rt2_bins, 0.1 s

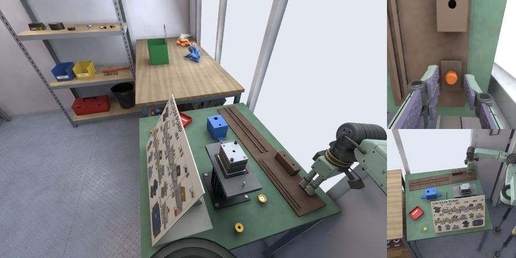R 535 -430 49, 0 0 -100, 33 -95 0, 34. Base. Head 0 42. Camera 240 0 585, 74 0 -67, 0 -100 0

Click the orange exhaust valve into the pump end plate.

0 128 128 127 128 128 128 184 128 128 128 128 128
